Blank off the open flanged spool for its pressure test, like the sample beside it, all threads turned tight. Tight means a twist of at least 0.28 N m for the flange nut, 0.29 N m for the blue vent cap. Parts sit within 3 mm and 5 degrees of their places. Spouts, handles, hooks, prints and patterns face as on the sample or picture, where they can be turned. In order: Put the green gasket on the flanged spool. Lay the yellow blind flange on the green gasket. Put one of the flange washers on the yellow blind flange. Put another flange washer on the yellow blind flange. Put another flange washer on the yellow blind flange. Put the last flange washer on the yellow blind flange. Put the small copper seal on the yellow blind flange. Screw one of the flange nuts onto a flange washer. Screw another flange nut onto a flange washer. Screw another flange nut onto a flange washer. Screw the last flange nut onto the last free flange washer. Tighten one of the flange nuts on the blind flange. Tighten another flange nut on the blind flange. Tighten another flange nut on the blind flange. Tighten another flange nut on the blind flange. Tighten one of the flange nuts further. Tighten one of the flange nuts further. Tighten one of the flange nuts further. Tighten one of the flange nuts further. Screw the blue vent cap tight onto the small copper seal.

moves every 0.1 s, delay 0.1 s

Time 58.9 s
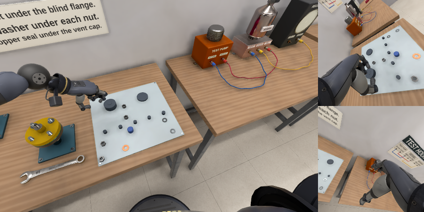C552 R554522353500600500483500599096t515488623i521606624m504606625r487607622l472604602e616518295 L438618348500600500419500442020t517477607i517429607m506456574r490459566l478461559e372554272

L549515507500505500500e523507530
L548516506501505500500e526508530
L548516504501505500500e527507528
L548517503500504500500e530510527
L549516502500504499500e531510525
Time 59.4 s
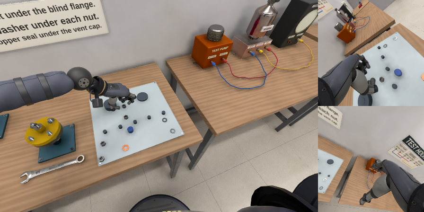C552 R554522353500600500483500599096t515488623i521606624m504606625r487607622l472604602e616518295 L465627351499600500413499450020t517477607i517429607m506456574r490459566l478461559e386557290

L548517500501505499500
L548518498501505500500
L548518497500505500500
L547518496500505500500e537511517
L541515495501504500500
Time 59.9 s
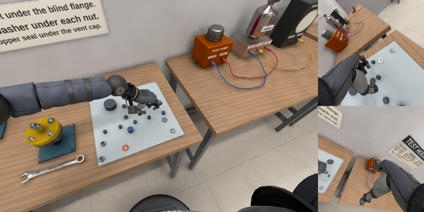C552 R554522353500600500483500599096t515488623i521606624m504606625r487607622l472604602e616518295 L492637351500600499409499458020t517477607i517429607m506456574r490459566l478461559e405564302

L533512495501503500500
L521509497500502500500
hold
L500500499
hold
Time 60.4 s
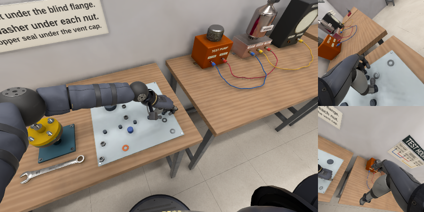C552 R554522353500600500483500599096t515488623i521606624m504606625r487607622l472604602e616518295 L507643349499600499407499463020t517477607i517429607m506456574r490459566l478461559e418569307

hold
L500500500
L500502500
L500508500
L500515500
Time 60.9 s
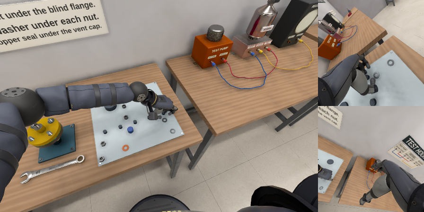C552 R554522353500600500483500599096t515488623i521606624m504606625r487607622l472604602e616518295 L507643349500600500407499463020t517477607i517429607m506456574r490459566l478461559e417569307

L500515500
L501512499
L500508500
L500504500
hold
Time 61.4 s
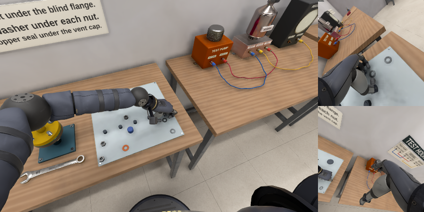C552 R554522353500600500483500599096t515488623i521606624m504606625r487607622l472604602e616518295 L507650349500600500407499463020t517477607i517429607m506456574r490459566l478461559e419573306

L500500499
hold
L500500500
Lt500496499i500504500
Lt500495499i500505500
hold
Li501505500
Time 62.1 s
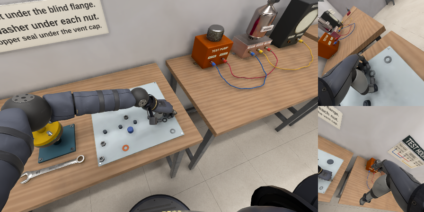C552 R554522353500600500483500599096t515488623i521606624m504606625r487607622l472604602e616518295 L507650349500600500407499463015t517475606i517432607m506456574r490459566l478461559e419573306

Lt500499500i501505500
Lt500498500
Lt500497500i500505500
Lt500497500i500505500
Lt500500499i500501499
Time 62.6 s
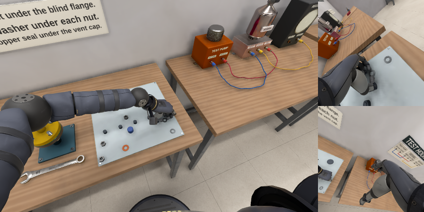C552 R554522353500600500483500599096t515488623i521606624m504606625r487607622l472604602e616518295 L507650349500600500407500463009t517471606i518437608m506456574r490459566l478461559e419573306

Lt501497498i501503497m500500497r500500498l501499498
Lr500500497
Lt500496499i501505499m500500497l501499497
Lm500500497r500500497
Lm500500497r500500497l500500498
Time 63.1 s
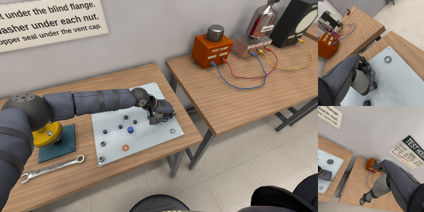C552 R554522353500600500483500599096t515488623i521606624m504606625r487607622l472604602e616518295 L507650349500600500407499463009t518470606i518437608m506456571r490459563l479460557e419573306

Li501505497m500500497l500500498
Lm500500497r500500497l500500498
L500498500
L498494499500501500500m500500497r500499498l500499498
L488489496500505500500e486493497
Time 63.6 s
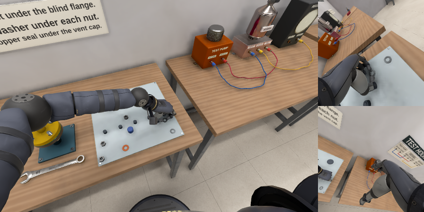C552 R554522353500600500483500599096t515488623i521606624m504606625r487607622l472604602e616518295 L507650349500600500407499463009t518470607i518437608m506456567r490459559l479460554e419573306

L476485492500510500500e477492494
L467483490500515499500e469493489
L463484489500518499500
L462485489500518500500
L462486488500518500500
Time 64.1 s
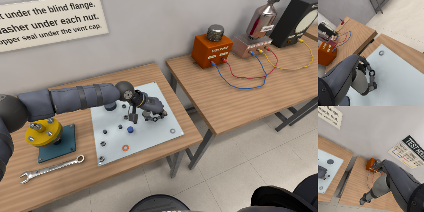C552 R554522353500600500483500599096t515488623i521606624m504606625r487607622l472604602e616518295 L494642345500600500401500483009t518470607i518437608m506456565r490459558l478459553e407570302

L462486488499518500500
L462486488499519501500e480494488
L462487488499519501500e482491489
L462487489500518500500
L462487488499518500500
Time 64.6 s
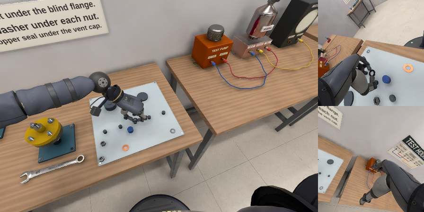C552 R554522353500600500483500599096t515488623i521606624m504606625r487607622l472604602e616518295 L472634339500600500402500518009t518470607i518437608m506456565r490459558l478459553e393567294

L461487488499518501500
L461488488500518501500
L461488488500519500500e488490491
L461488488499519501500e489490491
L461488489499518501500e489490490
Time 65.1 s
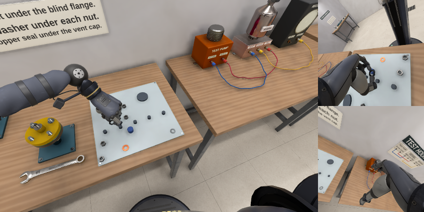C552 R554522353500600500483500599096t515488623i521606624m504606625r487607622l472604602e616518295 L451627332501600501414500551009t518470607i518437608m506456565r490459558l478459553e385564287

L462489489499518501500e490492490
L461489489499518501500e491491491
L460489488500518501500e490490490
L461489488500518501500
L461490488499518501500
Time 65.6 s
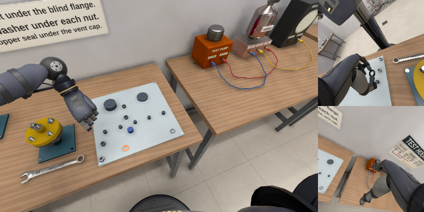C552 R554522353500600500483500599096t515488623i521606624m504606625r487607622l472604602e616518295 L430621325500600501437500577009t518470607i518437608m506456565r490459558l478459553e378559281

L461491488499518501500
L460492489500518501500
L462494489500518500500e492492489
L467499490500516500500
L474503492500513501500
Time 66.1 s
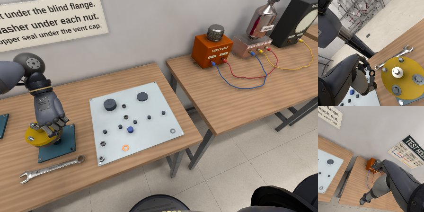C552 R554522353500600500483500599096t515488623i521606624m504606625r487607622l472604602e616518295 L408616319501600500467500594009t518470607i518437608m506456565r490459558l478459553e373555274

L486503495500507501500
hold
L500500500
L500500500499500501500
L500500500
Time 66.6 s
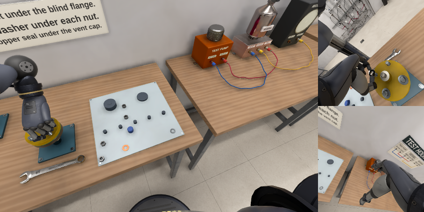C552 R554522353500600500483500599096t515488623i521606624m504606625r487607622l472604602e616518295 L401617317500600500479500598009t518470607i518437608m506456565r490459558l478459553e372555271

L501500500500500500500
L500500500
L500502500
L500505500
L500506501
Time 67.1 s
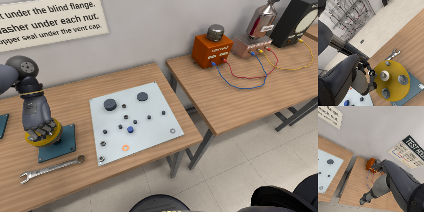C552 R554522353500600500483500599096t515488623i521606624m504606625r487607622l472604602e616518295 L401617317500600500479500598009t518470607i518437608m506456565r490459558l478459553e372555271

L500505501
L500505500
L500506499
L500507499
L500507500
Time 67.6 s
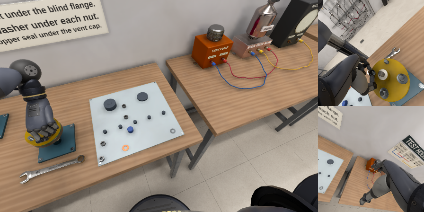C552 R554522353500600500483500599096t515488623i521606624m504606625r487607622l472604602e616518295 L401621317500600500479500598009t518470607i518437608m506456565r490459558l478459553e372556272

L500505500
hold
L500501500
hold
hold
hold
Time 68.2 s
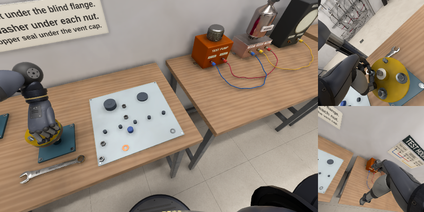C552 R554522353500600500483500599096t515488623i521606624m504606625r487607622l472604602e616518295 L401623317500600500479500598009t518470607i518437608m506456565r490459558l478459553e372557272

Lt500498499i500502499
Lt500499500i500501500
Lt500502500i500498500
Lt500503500i500497500
Lt500505500i500495500m500500501
Lt499506500i499493500m500500505r500500503l500501503
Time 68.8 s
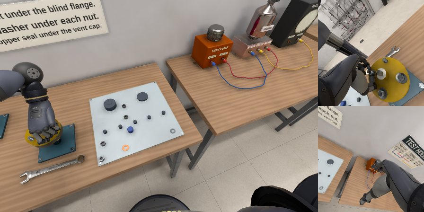C552 R554522353500600500483500599096t515488623i521606624m504606625r487607622l472604602e616518295 L401623317500600500479500598011t518472607i518436608m506456565r490459558l478459553e372557272

Lm500500506r500500504l500501504
Lm500500506r500501503l500501503
Lm500500505r500500502
Lt500499499r500500502l501500502
Lr500500502
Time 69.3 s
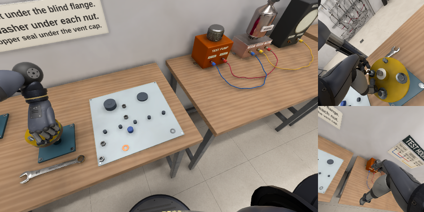C552 R554522353500600500483500599096t515488623i521606624m504606625r487607622l472604602e616518295 L401623317500600500479500598020t517478607i517429608m506457572r490459562l478460556e372557272

L500499500r500500502
L500497500r500500502l500500502
L500494500
L509494501500499500500r500501501
L526497503500497500500r500501501
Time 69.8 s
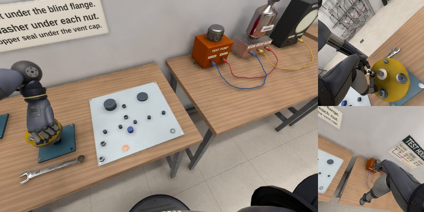C552 R554522353500600500483500599096t515488623i521606624m504606625r487607622l472604602e616518295 L401621317500600500478500598019t517477606i517429608m506457574r490459565l478461559e372557272

L540501506500495500500e510502515
L548505508500494500500e514503520
L551507508500493500500e516506521
L551508507500492499500e517507521
L550508507500492499500
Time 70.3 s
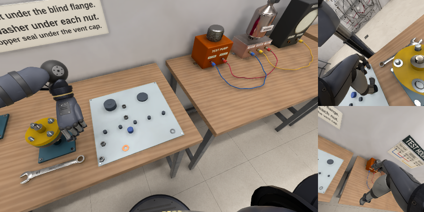C552 R554522353500600500483500599096t515488623i521606624m504606625r487607622l472604602e616518295 L425623320499600500468500595019t517477606i517429608m506457574r490460566l478461560e378559281

L550508507500493500500
L551508508501493500500
L551509508501492499500e524509520
L550509508500492499500e526508520
L550510507500493500500e528509519
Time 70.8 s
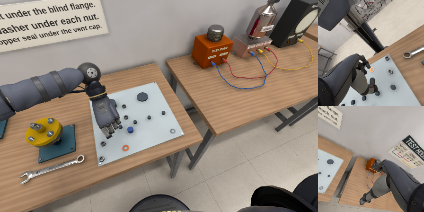C552 R554522353500600500483500599096t515488623i521606624m504606625r487607622l472604602e616518295 L453628325500600500454500589019t517477606i517429608m506457574r490460566l478460560e391564293

L550510507501493500500e530510518
L550510507501493499500e531509517
L550510507500493499500
L550510507500492500500
L550510508501492500500
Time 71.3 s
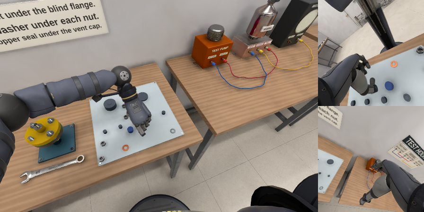C552 R554522353500600500483500599096t515488623i521606624m504606625r487607622l472604602e616518295 L481633329499600499443500582019t517477606i517429608m506457574r490460566l478460560e409569303

L550511508501493499500e538507511
L550511507501493499500
L548511507501493500500
L543512506500493500500
L533511505500495499500
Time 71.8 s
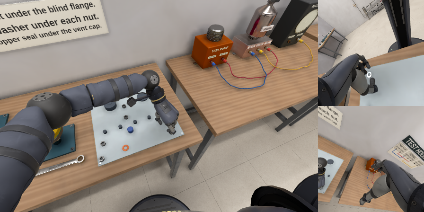C552 R554522353500600500483500599096t515488623i521606624m504606625r487607622l472604602e616518295 L509640333499600500432500573019t517477606i517429608m506457574r490460566l478460560e431575308

L521508503501497499500
L508503501
hold
L499500500
hold
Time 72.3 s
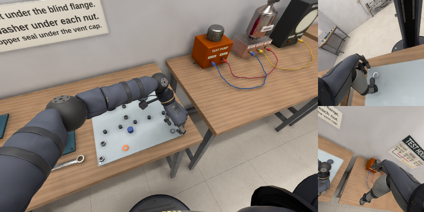C552 R554522353500600500483500599096t515488623i521606624m504606625r487607622l472604602e616518295 L516643334500600500429500570019t517477606i517429608m506457574r490460566l478460560e440577308

hold
L501508500e503500500
L501516500
L500516500
L499512500
L499508500
